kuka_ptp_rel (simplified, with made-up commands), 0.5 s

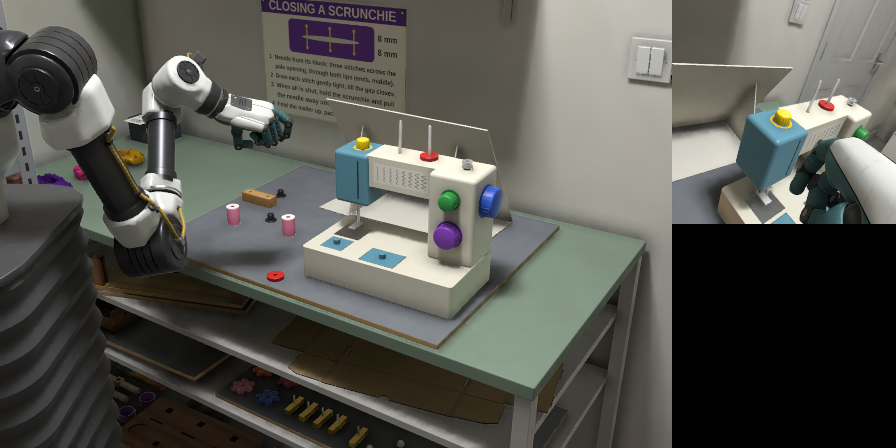R joints 11 13 122 -36 -105 75, 408 -403 1078, 37 -17 -91, 4 -98 20, 30, tips 16 16 107, 16 78 108, 6 43 74, -10 40 66, -21 39 59. Torso joints 431. Base. Camera -1001 -657 1570, 90 8 -42, 8 -100 -2

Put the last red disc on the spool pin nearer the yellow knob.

PTP_REL {A1 -5.32, A2 -2.15, A3 -10.69, A4 2.03, A5 -1.24, A6 14.19}
GRIP(30.1)
